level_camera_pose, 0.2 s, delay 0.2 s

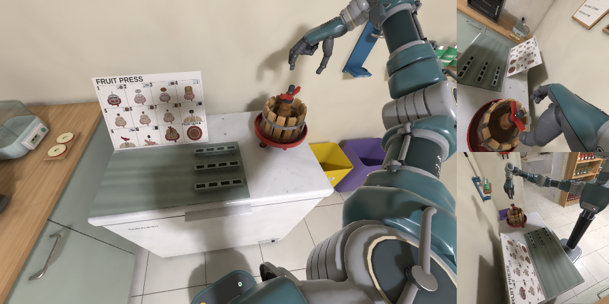R 254 262 573, -5 100 3, -95 -6 30, 70, tips 15 5 124, 24 89 125, 7 89 125, -10 40 66, -21 40 59. Base. Camera 597, 0 77 63, 100 0 0
R564565393495600503405494530070t500500500i500500500m500500500r500500500l500500500 B500500500

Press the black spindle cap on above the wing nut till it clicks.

R585564384495600503405494530070l500499501 B500500499
